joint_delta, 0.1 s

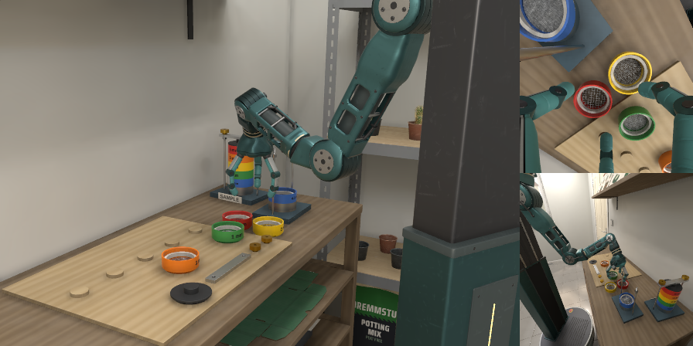R joints -18 19 100 -33 -93 -132, 506 78 112, 0 0 -100, -78 62 -1, 91, tips 0 -54 152, 47 27 153, -47 27 153. Torso joints 787. Base. Camera -692 769 509, 83 -49 -25, -50 -86 2

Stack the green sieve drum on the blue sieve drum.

R422498464452455628501t500500500i500500500m500500500 B500500500
